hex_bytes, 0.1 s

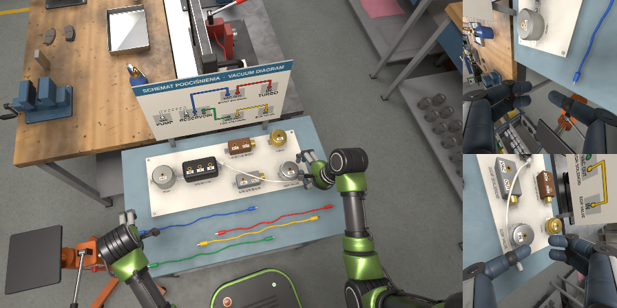R 240 899 358, -36 74 57, -7 -62 78, 24, tips 0 -21 130, 12 20 131, -12 20 131. L -313 913 166, -26 73 63, 19 68 -71, 23, tips 0 20 129, 12 -19 131, -12 -19 131. Base. Camera 1075, 0 91 41, 100 0 0

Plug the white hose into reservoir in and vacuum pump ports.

7137888A48D37877B5D0F8008008008008008008008008008048AB83E77D7FA7F9D1E800800800800800800800800800800800800
